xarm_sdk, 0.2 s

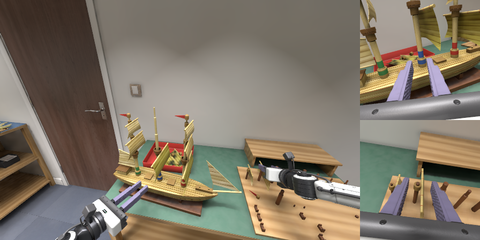R 619 -521 133, 82 -28 -50, -32 -95 0, 47. L 587 83 141, 74 -67 -9, -67 -74 0, 30. Base. Camera 161 -14 624, 91 -14 -40, -15 -99 0
right.set_servo_cartesian([618.6, -521.1, 132.6, 179.7, -59.7, -18.5])
right.set_gripper_position(311)
left.set_servo_cartesian([587.2, 83.2, 141.2, 178.6, -85.0, -41.0])
left.set_gripper_position(196)
base.move(0.0, 0.0, 0.0)

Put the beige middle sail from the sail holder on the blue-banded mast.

right.set_servo_cartesian([627.3, -524.2, 123.9, 179.7, -59.7, -17.0])
base.move(0.2, 0.1, 0.0)
